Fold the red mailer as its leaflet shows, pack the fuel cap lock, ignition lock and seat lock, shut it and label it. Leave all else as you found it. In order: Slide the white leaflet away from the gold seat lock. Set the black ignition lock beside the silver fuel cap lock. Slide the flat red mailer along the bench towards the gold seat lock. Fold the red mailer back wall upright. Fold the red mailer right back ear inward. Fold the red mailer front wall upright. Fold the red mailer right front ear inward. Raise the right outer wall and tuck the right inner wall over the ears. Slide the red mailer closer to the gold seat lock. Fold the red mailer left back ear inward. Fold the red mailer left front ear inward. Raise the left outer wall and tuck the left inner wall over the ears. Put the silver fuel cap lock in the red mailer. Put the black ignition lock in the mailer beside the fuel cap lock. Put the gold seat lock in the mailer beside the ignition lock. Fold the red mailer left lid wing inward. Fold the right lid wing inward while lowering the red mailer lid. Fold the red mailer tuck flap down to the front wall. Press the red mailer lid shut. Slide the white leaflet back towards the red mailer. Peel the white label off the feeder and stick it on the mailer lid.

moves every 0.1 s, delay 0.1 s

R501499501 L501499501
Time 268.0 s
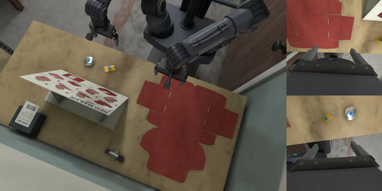C575 R458724385500600500409500542110e492648453 L533712329500600500409500541110e601649369

B503495496
B510484486
B517472474
B520466469
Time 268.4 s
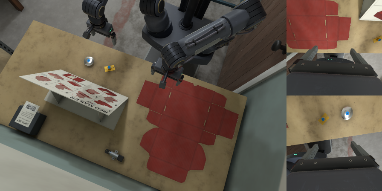C575 R452724387500600500410500544110e489648454 L526712329500600500410500544110e596649368

B519468471
L502499501 B513478481
hold
B500500499
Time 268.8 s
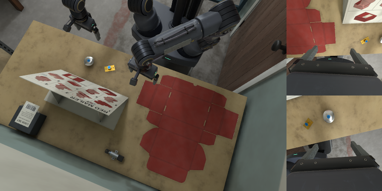C575 R434725395501600500414501550110e477648459 L504713332501600500413501550110e576649364

B500501499
B501498498
B502496497
B503496496
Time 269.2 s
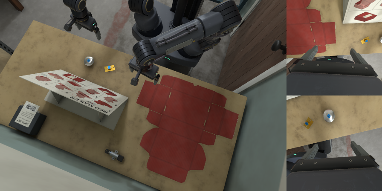C575 R434724395500600500414500551110e476648459 L504712332500600500414500550110e575649364

B503496496
B503495496
B504494495
B504493494
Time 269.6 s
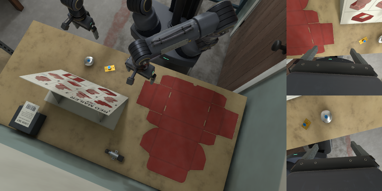C575 R432724396500600500414500552110e474648460 L501712332500600500414500551110e573649364

B505493493
B505492493
B505492493
B505492492
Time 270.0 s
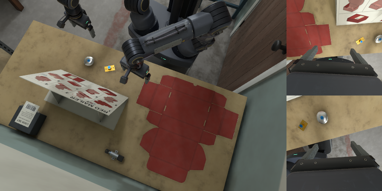C575 R427724399500600500416500553110e471648461 L495712333500600500415500553110e568649363

B505492492
B505491492
B506490492
B506490491
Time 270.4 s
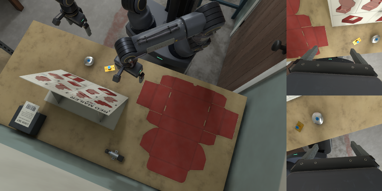C575 R422724402500600500417500555110e468648463 L488712334500600500417500555110e562649363

B506491491
B506491492
B506491492
B506491491
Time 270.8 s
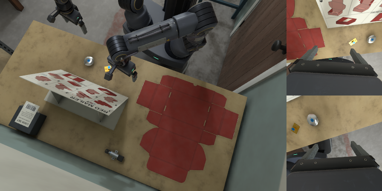C575 R417724405500600500418500558110e464648465 L481712336500600500418500557110e555649363

B505491492
B505491492
B505492493
B505493493
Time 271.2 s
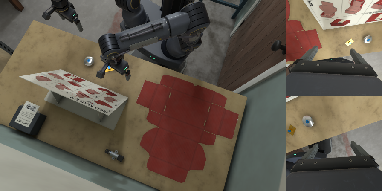C575 R411724408500600500420500560110e459648468 L474712338500600500420500559110e548649363

B504493493
B504493494
B504494495
B504495495
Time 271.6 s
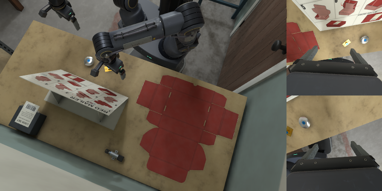C575 R407724411500600500421500561110e457648469 L469712339500600500421500561110e543649363

B503495495
B502496496
B502497497
B501498498
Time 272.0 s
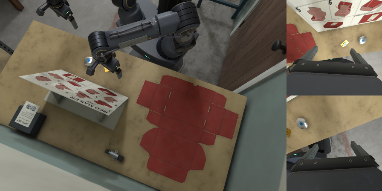C575 R405724412500600500422500562110e455648470 L466712340500600500421500562110e541649363

hold
B500499500
hold
hold
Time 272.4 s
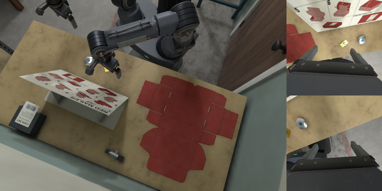C575 R405724413500600500422500562110e455648471 L465712340500600500422500562110e540649363

hold
hold
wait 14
R505499506 L505500499503495499500
R509499514 L511500497507490499500
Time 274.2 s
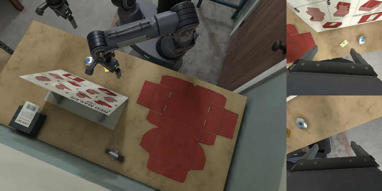C575 R405724413500600500422500562110e455648470 L465712340501600501421500561110e540649363

R514499524 L518500495511483498500
R519499532 L524501493515476497500
R522499537 L527501492518473496500
R522499535 L527501492518473496500
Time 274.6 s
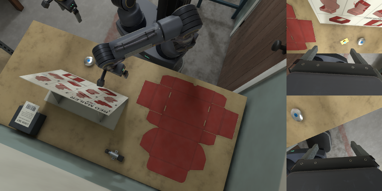C575 R412724426500600500422500562110e465649482 L474713337501597523405494531110e544650359

R516499527 L526501492518473496500
R511499518 L527501492518472496500
R506500509 L527501491518472496500
R503500504 L527501492518472496500
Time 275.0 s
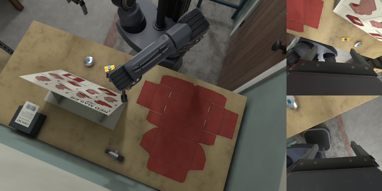C575 R417724434500600500422500562110e473651488 L485714334492588546401497489110e549650356

L527501492518472496500
L527501492518472496500
R501499500 L527501492518473496500
L527501492518473496500
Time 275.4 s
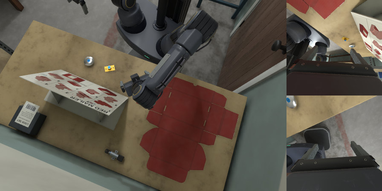C575 R417724434500600500422500562110e473651488 L496714330474574562414511451110e557651355

L526501492518473496500
L525502491518472496500
L522502487518472496500
L517502481517473496460
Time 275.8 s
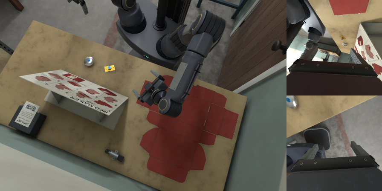C575 R417724434500600500422500562110e473651488 L506715325452559564441532426110e562651355

L505503471516476497460
L492504462513480497460
L478505457508488498500
L468504457503495499460
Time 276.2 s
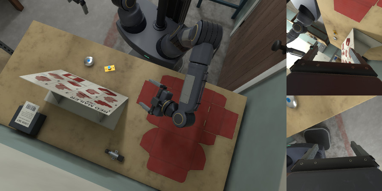C575 R417724434500600500422500562110e473651488 L506716313437550559464548420099e560654349

L463504457500498500460
L464503461499500500472
L472502470
L481501480499500501500
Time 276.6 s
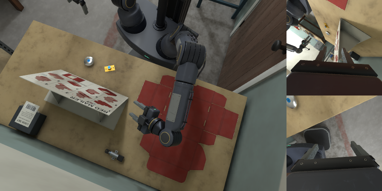C575 R417724434500600500422500562110e473651488 L491718295436550559466550420049e548664334

L491499491
L497499498
hold
hold
hold
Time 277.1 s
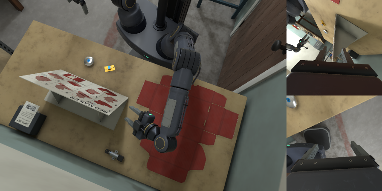C575 R417724434500600500422500562110e473651488 L487719291436550558466549420049e545669330

hold
hold
R501499502 L501499501
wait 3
L497502504
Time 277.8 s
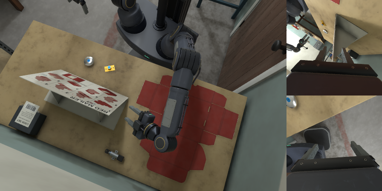C575 R418724435500600500422500562110e473651488 L487719291436550558466549420049e545669330

L493505508
L487509513
L482513517
L480515520
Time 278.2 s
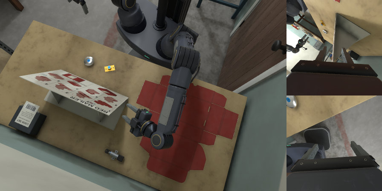C575 R418724435500600500422500562110e473651488 L483722295436550558466549420049e544668331

L479515520e489496507
L480515520
L481515519
L485511515
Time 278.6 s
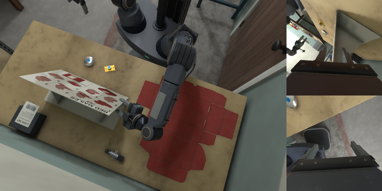C575 R417724435500600500422500562110e473651488 L474729303436550558466549420049e540666334

L490507510
L495504505
hold
hold
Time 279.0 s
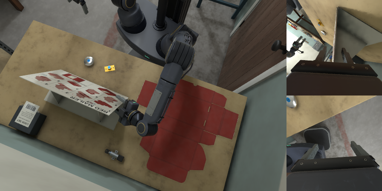C575 R417724435500600500422500562110e473651488 L470732306436550558466549420049e538666335

L501499500500500500493
hold
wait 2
L501499501500500500493
hold
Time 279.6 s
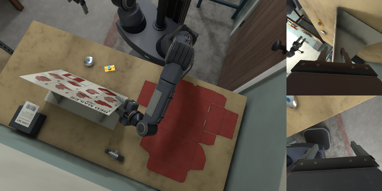C575 R417724435500600500422500562110e473651488 L470732306436550558466549420037e538666335

L501499501500500500493
hold
L501499501500500500493
hold
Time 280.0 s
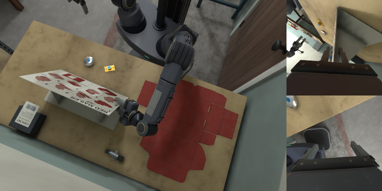C575 R417724435500600500422500562110e473651488 L471732306436550558466549420028e538666335

L501499500500500500493
hold
L500500501500500500494
L500500501
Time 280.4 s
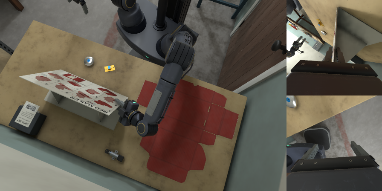C575 R417724435500600500422500562110e473651488 L471731306436550558466549420014e538666335

L501499501500500500497
L501499500
hold
hold
L501499501499500501497
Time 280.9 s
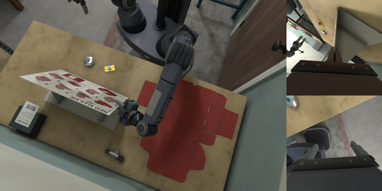C575 R417724435500600500422500562110e473651488 L471732306436550558466550420003e538666335

hold
hold
L497499502500500500504
L492499504
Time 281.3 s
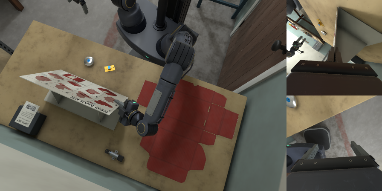C575 R417724435500600500422500562110e473651488 L471731306436550558466549420003e538666335

L484499507
L479499509
L477499510499500501500
L477499510
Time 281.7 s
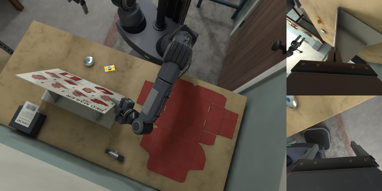C575 R418724435500600500422500562110e473651488 L464732309436550559466550420003e535666336

L476499510
L477499510
L477499510
L477499509
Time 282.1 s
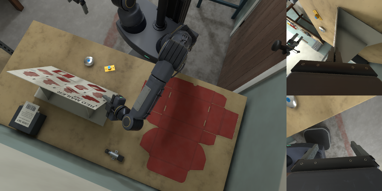C575 R417724435500600500422500562110e473651488 L454732313436550558466550420003e530667337

L477499510
L477499510
L477499510
L477499509
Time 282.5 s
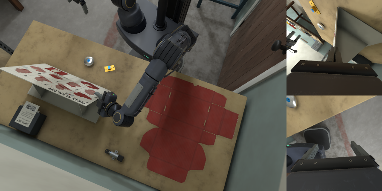C575 R417724435500600500422500562110e473651488 L444732317436550558466550420003e525669338

L477498509
L478499510
L478499510
L477499509
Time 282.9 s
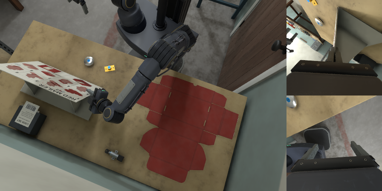C575 R417724435500600500422500562110e473651488 L435732320436550558466549420003e521670339

L477499509e484506505
L478498509
L478498510
L477499510
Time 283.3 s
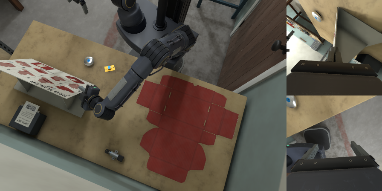C575 R417724435500600500422500562110e473651488 L425732324436551558466549420003e515673341

R501499500 L477499510
L479498509
L484498507
L489498505
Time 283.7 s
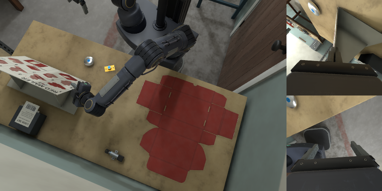C575 R417724435500600500422500562110e473651488 L414732328437551558466549420003e508677342

hold
hold
L501499500
hold
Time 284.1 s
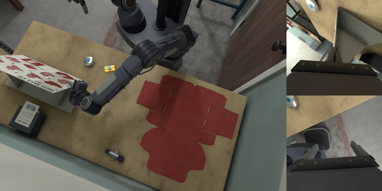C575 R417724435500600500422500562110e473651488 L412732329436551558466549420003e508677342

hold
hold
hold
L502498499
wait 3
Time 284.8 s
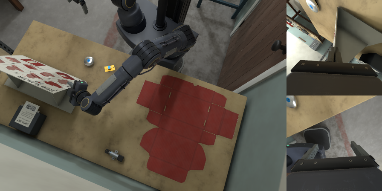C575 R417724435500600500422500562110e473651488 L412732329436551558466549420003e508677342

L501499500500500501533
hold
hold
hold
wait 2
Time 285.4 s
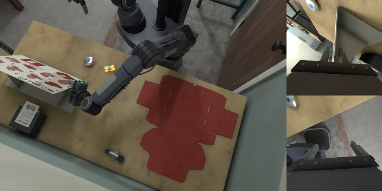C575 R417724435500600500422500562110e473651488 L412731329436550558466549420035e508677342

L502499500
L506495496
L512491491
L521484483
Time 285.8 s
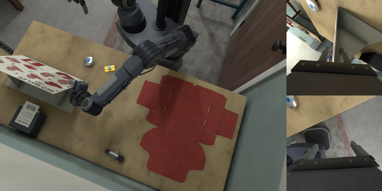C575 R417724435500600500422500562110e473651488 L415730327436550558466549420036e509677342

L527479477
L532476472
L532479470498500499514
L534489463492501495500
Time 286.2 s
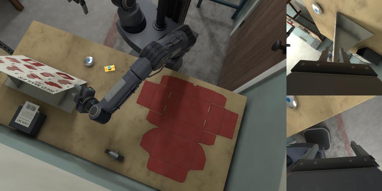C575 R417724435500600500422500562110e473651488 L427721316436551557466548419036e517674338

L536499456485503492500
L537508450481504489500
L536512449479504488500
L536513448478504487500
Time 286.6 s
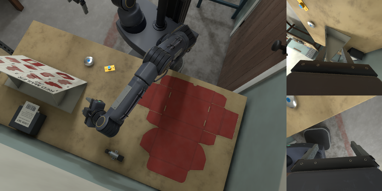C575 R417724435500600500422500562110e473651488 L442723295447572545468532411050e517678334

L537514446476504487500
L535514448477504487500
L537514447477505487500
L535515449478504487500
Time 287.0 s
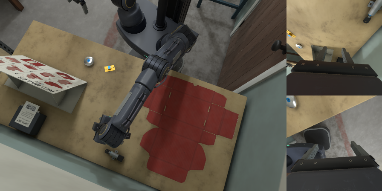C575 R417724435500600500422500562110e473651488 L455728275463590522466509406050e517683330

L535515450478504487500
L534517451478504488500
L532518454479504489500e496502502
L525515464483503491500e495500503
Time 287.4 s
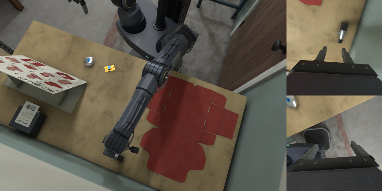C575 R418724435500600500422500562110e473651488 L472736251483598491459484410050e516689327

L516510477488502494500
L507505489494501497500
L502500497498500499500
L501500500
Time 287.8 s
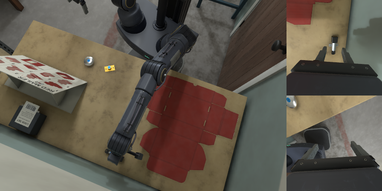C575 R417724435500600500422500562110e473651488 L476739245488597481456478413050e515689327

hold
L500500501
L500506499
L500515496
L499527493
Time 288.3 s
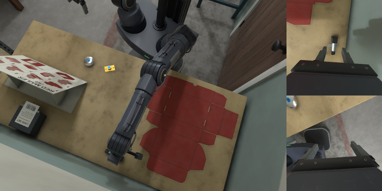C575 R417724435500600500422500562110e473651488 L476740245488597481457478413050e515689327

L497534491
L498533492
L498526495
L499517497
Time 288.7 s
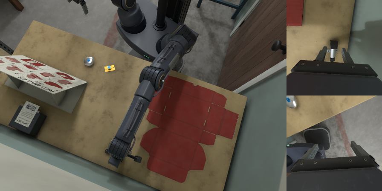C575 R417724434500600500422500562110e473651488 L475753241489598481457478413050e514697324

L499510498
hold
hold
L501499501
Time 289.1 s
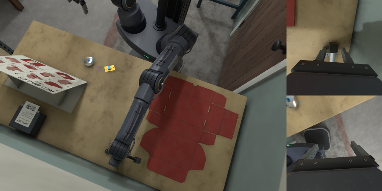C575 R417724435500600500422500562110e473651488 L474759240488597481457478413050e514701322

L501499501500500500460
L501499501500500500460
L501500501500500500460
hold
hold
